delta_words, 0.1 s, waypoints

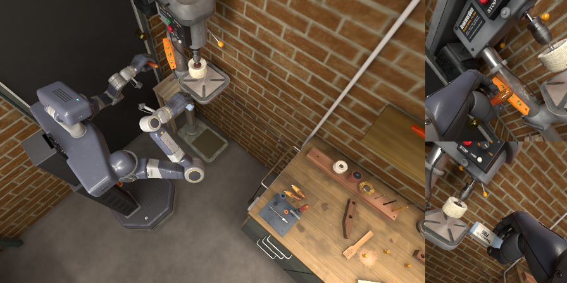R -143 963 669, 36 82 45, 51 -58 64, 24, tips 16 26 124, 21 66 125, 4 65 126, -12 64 122, -27 62 109. L -351 1036 983, 39 71 58, -40 70 -59, 17, tips 15 -30 124, 20 -61 126, 4 -61 126, -14 -60 121, -28 -56 109. Base. Camera 1295, -1 90 43, 100 1 0

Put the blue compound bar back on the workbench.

R left 1 up 1 away 1 tipaway 0 close 15t501534487i499483494m500491497r500495499l500501500 L left 1 away 1 tipaway 1 close 14t501467486i500519493m500510496r500504498l500499500 B500468503
